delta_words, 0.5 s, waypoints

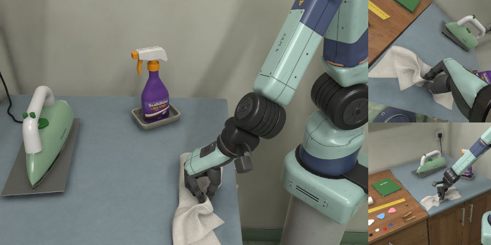R 42 613 592, 6 100 -1, -99 6 15, 0, tips 16 37 125, 27 49 125, 9 52 126, -10 43 56, -22 42 51. Camera 635, 0 57 82, 100 0 0

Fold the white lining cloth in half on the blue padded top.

R left 6 ccw 1 open 1t502530487i493488495m496486492r500500500l500500500
